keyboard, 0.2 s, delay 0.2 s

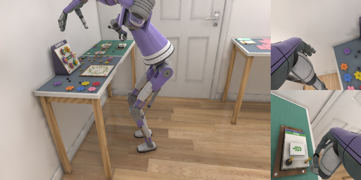R -145 474 1909, 3 100 3, 64 -4 77, 4, tips 18 33 106, 19 59 108, 6 45 64, -10 42 57. L -323 166 1012, 0 100 0, 99 0 13, 96, tips 15 12 123, 21 -106 124, 4 -106 125, -13 -107 122. Base. Camera 1346, -2 48 88, 100 5 0

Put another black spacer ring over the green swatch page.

R> a2 f3 w1 x3
